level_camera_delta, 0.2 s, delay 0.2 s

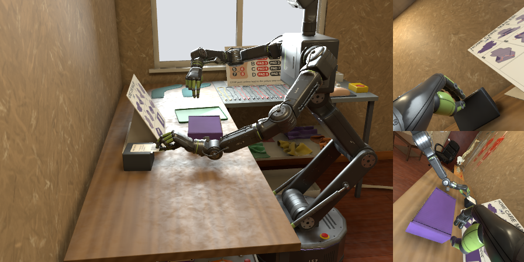R -7 507 1838, -4 98 -17, -18 -17 -97, 25, tips 15 27 124, 24 67 125, 6 67 125, -10 40 66, -22 39 60. L -160 607 1425, -90 43 0, 43 90 -1, 0, tips 15 -38 125, 24 -53 126, 6 -53 126, -10 -40 66, -22 -39 59. Base. Camera 1447, -1 36 93, 100 2 0

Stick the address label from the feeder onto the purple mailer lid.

R500500500t500500500i500500500m500500500r500500500l500500500 L499501500500500500500t501485494i498506497m500507496r500500495l501499496 B500500500
